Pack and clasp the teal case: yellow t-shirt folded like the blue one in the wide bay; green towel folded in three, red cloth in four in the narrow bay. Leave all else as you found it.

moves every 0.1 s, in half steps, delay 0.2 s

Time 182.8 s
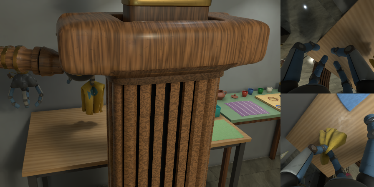C521 R425642652495598517532518407002t500489679i636500664m499510678r361500661e533557631 L348655590500600500471500596020t500530679i547500679m500491679r453500679e335561488

Ri484500508r516500509
Ri483500507r516500508
Ri483500506r517500507
Ri485500505r517500506
Ri488500503r514500504
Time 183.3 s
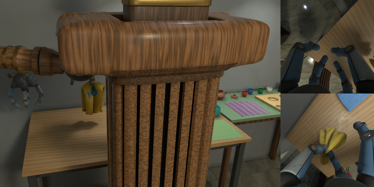C521 R425642652495598517532518407002t500489679i608500678m499510678r388500677e533557631 L348655590500600500471500596020t500530679i547500679m500491679r453500679e335561488

Ri491500502r512500503
Ri493500500r509500501
Ri494500500r507500500
R504498498i495500500r506500500
R512498492i494500500r506500500
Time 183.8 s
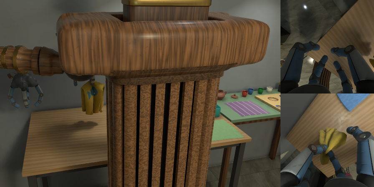C521 R425642652495598517532518407002t500489679i594500681m499510678r405500681e533557631 L348655590500600500471500596020t500530679i547500679m500491679r453500679e335561488

R522498487i494500499r506500500
R533498479498500500500i495500499r506500499
R541498473496502498500i495500499r505500499
R549496469496502498500i495500499r505500499
R557496468496502500500i495500499r505500499
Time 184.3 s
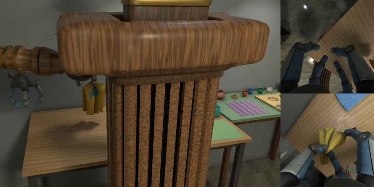C521 R431643649495599516531517407002t500489679i585500680m499510678r415500680e539556632 L348655590500600500471500596020t500530679i547500679m500491679r453500679e335561488

R563498466496502500500
R565498466494502498500
R567498466494502498500
R567498468494504498500
R569498472
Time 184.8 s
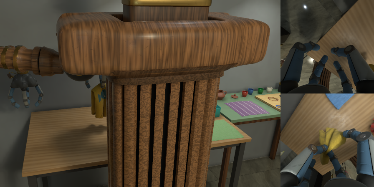C521 R448642639496599512529513405002t500489679i580500679m499510678r420500679e554553634 L348655590500600500471500596020t500530679i547500679m500491679r453500679e335562488

R569498474496502498500
R569498474494502498500
R569498476494502498500
R571500478494502498500
R571500480
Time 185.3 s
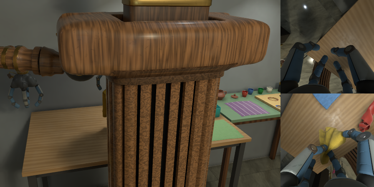C521 R465642633497600509527510404002t500489679i580500679m499510678r420500679e571551634 L348655590500600500471500596020t500530679i547500679m500491679r453500679e335562488

R571500482496502500500
R571500482496502498500
R573502482496502498500
R572502484494502498500
R574504486
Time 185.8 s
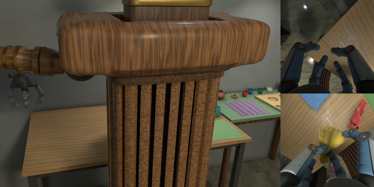C521 R484643628498600506526506404002t500489679i580500679m499510678r420500679e589550631 L348655590500600500471500596020t500530679i547500679m500491679r453500679e335562488

R574504488496500498500
R570504490496502498500
R566502490496502498500
R560502492
R550502495496500500500
